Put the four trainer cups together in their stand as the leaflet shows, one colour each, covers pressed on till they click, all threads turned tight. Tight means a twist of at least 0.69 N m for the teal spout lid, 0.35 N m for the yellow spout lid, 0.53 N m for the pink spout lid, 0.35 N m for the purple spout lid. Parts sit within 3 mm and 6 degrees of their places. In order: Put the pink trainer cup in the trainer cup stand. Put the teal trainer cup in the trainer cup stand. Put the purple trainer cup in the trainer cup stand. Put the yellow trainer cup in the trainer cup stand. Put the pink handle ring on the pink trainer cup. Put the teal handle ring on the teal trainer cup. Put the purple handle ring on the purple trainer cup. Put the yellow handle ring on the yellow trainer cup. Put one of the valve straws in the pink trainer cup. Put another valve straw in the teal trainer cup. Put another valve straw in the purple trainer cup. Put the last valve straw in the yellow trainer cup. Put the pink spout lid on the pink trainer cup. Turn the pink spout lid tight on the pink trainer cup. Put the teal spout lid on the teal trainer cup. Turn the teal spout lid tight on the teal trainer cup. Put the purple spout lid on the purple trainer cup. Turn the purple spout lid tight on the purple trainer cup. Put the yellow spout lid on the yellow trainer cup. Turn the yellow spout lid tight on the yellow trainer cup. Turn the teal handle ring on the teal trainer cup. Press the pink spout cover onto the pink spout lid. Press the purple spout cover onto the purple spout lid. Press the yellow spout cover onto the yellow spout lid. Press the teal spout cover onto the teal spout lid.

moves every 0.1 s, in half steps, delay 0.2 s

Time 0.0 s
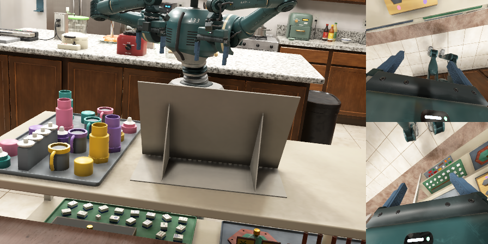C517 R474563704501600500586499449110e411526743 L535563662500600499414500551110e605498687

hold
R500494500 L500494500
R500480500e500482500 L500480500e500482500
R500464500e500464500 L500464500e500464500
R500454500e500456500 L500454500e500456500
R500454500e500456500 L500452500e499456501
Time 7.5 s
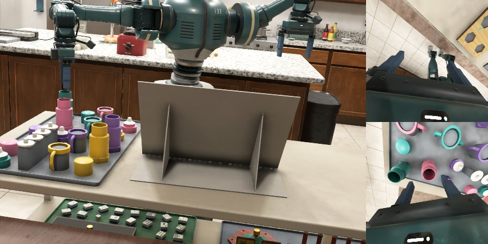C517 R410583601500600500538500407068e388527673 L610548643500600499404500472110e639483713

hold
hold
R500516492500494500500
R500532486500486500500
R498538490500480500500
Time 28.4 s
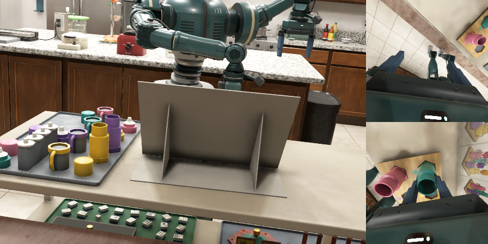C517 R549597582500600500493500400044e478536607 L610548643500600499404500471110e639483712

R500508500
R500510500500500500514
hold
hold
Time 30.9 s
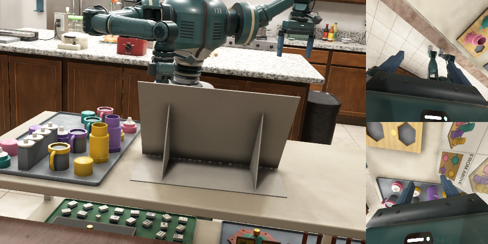C517 R487584567500600500525500403065e428529615 L610548643500600499404500471110e639483712

R403508477500488500500
R409508477500492500503
R427510481
R450512489
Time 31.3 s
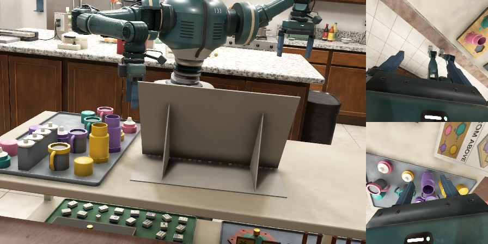C517 R466586562501600500535500406066e418530622 L610548643500600499404500472110e639483712

R474512495
R491512497
hold
hold
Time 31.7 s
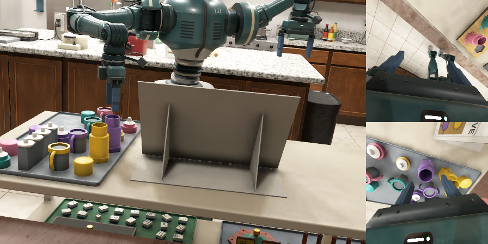C517 R456588559501600500536500407068e416531623 L610548643500600499404500471110e639483712

hold
R504512504500492500500e500498500
R506522506500484500500
R504526504500480500500
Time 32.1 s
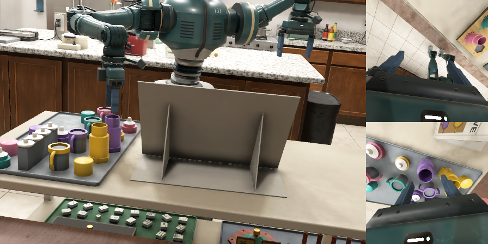C517 R457589559500600500536500407068e416531623 L610548643500600499404500472110e639483712

R500528503500480500500
R499534501500486500500
R500538500500492500500
R500532500500496500500
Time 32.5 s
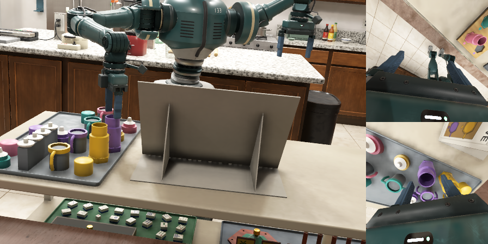C517 R457595560500600500549500413068e416532623 L610548643500600499404500472110e639483712

R500522500
R500510500
hold
hold
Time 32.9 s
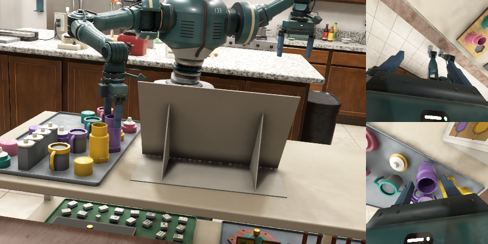C517 R457601560500600500552500414068e417534623 L610548643500600499404500472110e639483712

R500500500500500500460
R500500500500500500460
R500500500500500500460
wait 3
R500500500500500500460
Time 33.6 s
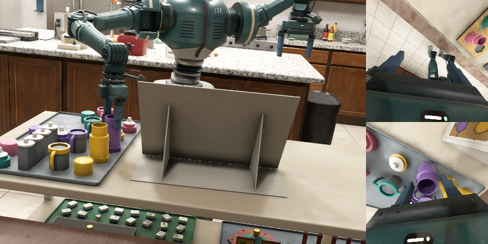C517 R457601560500600500552500414062e417534623 L610548643500600499404500471110e639483712

R500500500500500500460
R500500500500500500460
R500500500500500500490
R500500500500500500490
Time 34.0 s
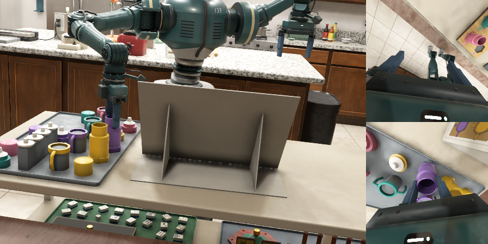C517 R457601560500600500552500414043e417534623 L610548643500600499404500472110e639483712

R500500500500500500490
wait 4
R517496514
R538490530500504500500
R558484544500510500500
R575482555500516497500
R584480560500524497500e506492494
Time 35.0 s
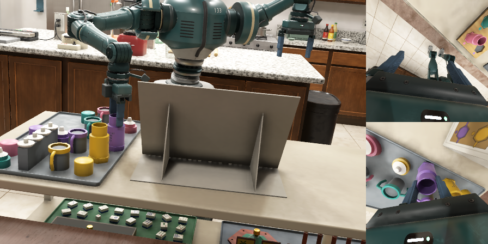C517 R462600565498600500549501413043e417534623 L610548643501600499404500472110e639483712

R581480560500530497500e515492487
R578480560501530499500e521496484
R578480560501530499500e526496481
R577480562500532500500
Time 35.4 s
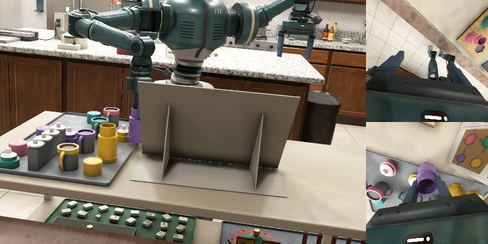C517 R480596578500600500532500405043e419533621 L611548643500600499404500471110e639483712

R578480560500532500500
R577482559500530500500
R577482559501530499500
R577480559501530499500
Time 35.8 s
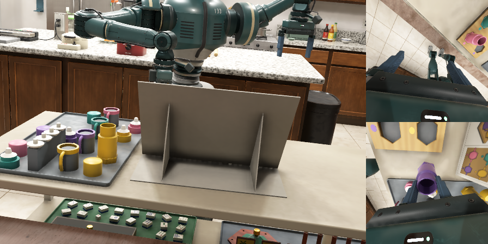C517 R497592591500600500509500400043e427532616 L610548643501600499404500471110e639483712

R577480559500528500500
R577486559500522500500
R571494556500516500500e565498478
R552508541e552502486
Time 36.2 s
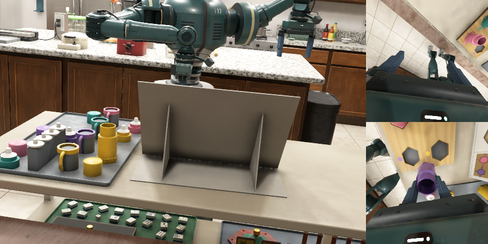C517 R514587604500600500487500401043e441532610 L610548643501600499404500472110e639483712

R532520525e530506492
R514522511e511508497
R503514503e500506500
R500508500e499508501
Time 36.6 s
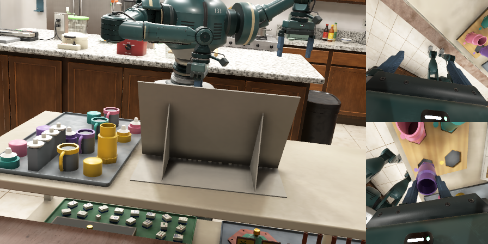C517 R524590613499600500482500402043e449533608 L610548644500600499404500471110e639484713

Re500502500
hold
R500498500
hold
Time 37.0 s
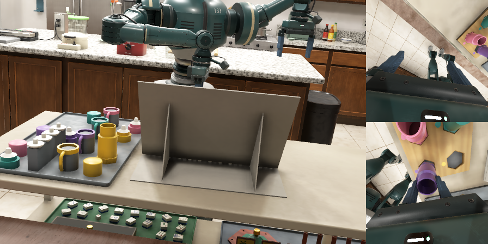C517 R524591613500600500482500402043e449534608 L610548644500600499404500471110e639484713

hold
R500502500
R499506499500502500500
R497510500499504499500
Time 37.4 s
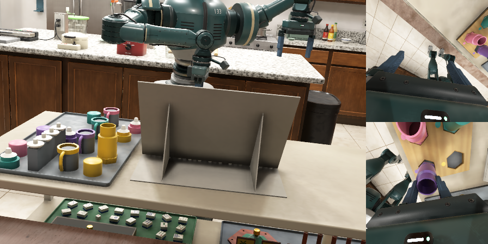C517 R524591613500600500482500402043e449534608 L610548643500600499404500471110e639484713

R497512500
R499510499500500500500
R500510500
R501512501
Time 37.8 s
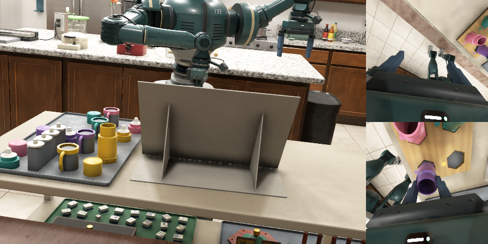C517 R524594612500600500480500402043e448535608 L610548643500600499404500472110e639484713

R500512500
R500510500
R500510500
R500510500
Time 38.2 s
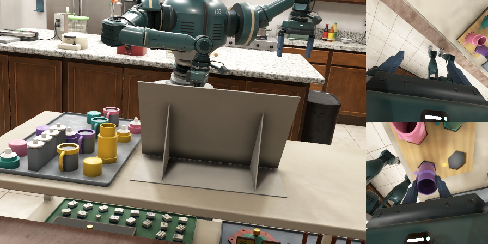C517 R524596612500600500481500402043e449536608 L610548643500600499404500472110e639484713

R500510500
R500510500
R500512500
R500510500500500500514
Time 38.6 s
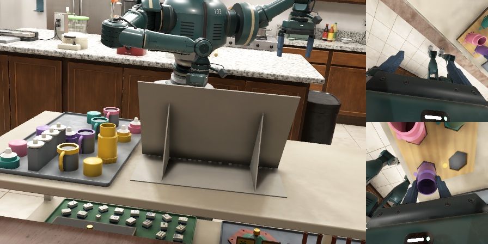C517 R524599612500600500480500402043e449537608 L610548643500600499404500472110e639484713

hold
hold
hold
hold
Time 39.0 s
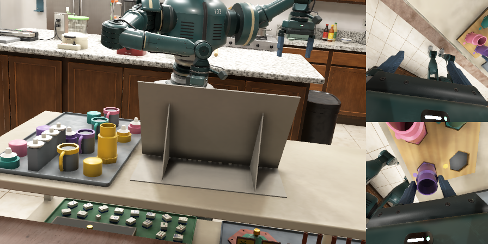C517 R524600612500600500480500402057e449538608 L610548643500600499404500472110e639484713

hold
R500474500
R499444499
R493424493
R484418485
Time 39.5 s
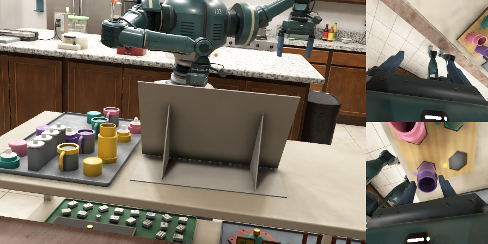C517 R524594612500600500481500402057e448535608 L610548643500600499404500471110e639484713

R467430466500502500500
R449448446501504501503
R436470434501506501500
R430484428500506500500
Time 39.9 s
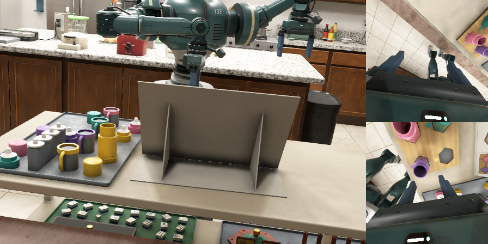C517 R517578605500600500479500402059e441528610 L610548644500600499404500472110e639484713

R430488428500506500500
R430490428500508500500
R430492428499508501500
R430490428499508501500
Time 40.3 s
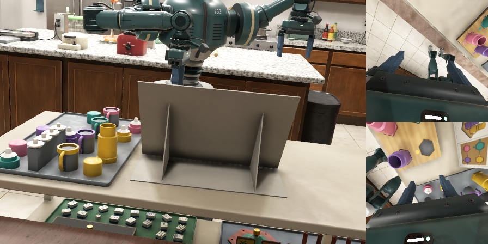C517 R501575589501600501474501403060e430527614 L610548644500600499404500472110e639484713

R430490428500508500503
R430490428500508500500e481492512
R430490428499508501500e487490507
R430490428499508501500e497490503
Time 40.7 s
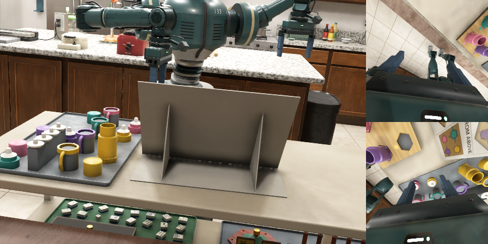C517 R485573573501600501468501405063e425526617 L610548643501600499404500472110e639483713

R430490428500508500500
R432488427500508500503
R433490428499508501500
R432492430499508501500
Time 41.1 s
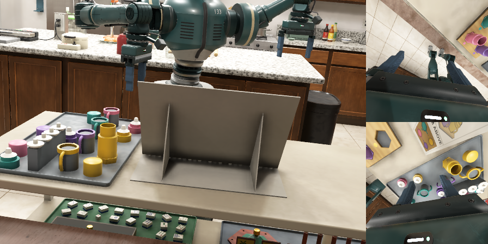C517 R470571557501600501462501407066e425525617 L610548643500600499404500471110e639484713

R433502431499508501500
R439516434499506501500
R455544452499504501500
R474568470
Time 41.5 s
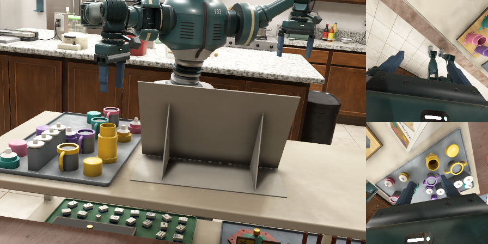C517 R455571542500600501457501410066e433524613 L610548644501600499404500471110e639484713

R488572486499502501500
R498562496
R500540500
R500522500
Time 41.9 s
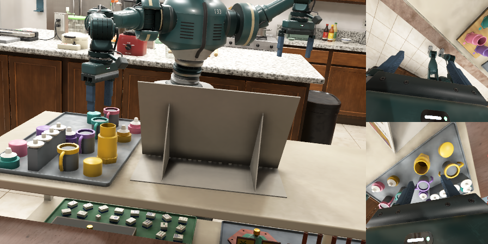C517 R451586538500600501456501410066e436530611 L610548643501600499404500472110e639484713

hold
hold
hold
hold
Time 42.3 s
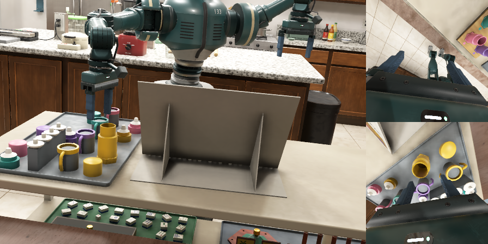C517 R451589538500600500456500410066e436531611 L610548643500600499404500472110e639484713

R510500501500510500500
R518500501500520500500
R521500501500524500500
R518502501500524500500
R516504501500524500500
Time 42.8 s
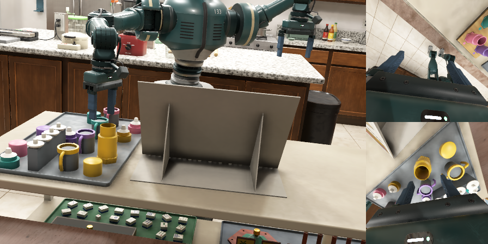C517 R454589538500600500445500417066e437531611 L610548643500600499404500471110e639484713

R514504500499526499500
R511506500499526499500
R507510501500526500500
R504514501500526500500
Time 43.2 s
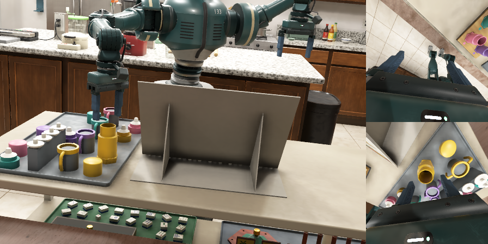C517 R457590538500600500430500429066e438532611 L610548643500600499404500472110e639484713

R501518501500524500500
R500530500500518500500
R500540500500512500500
R500540500
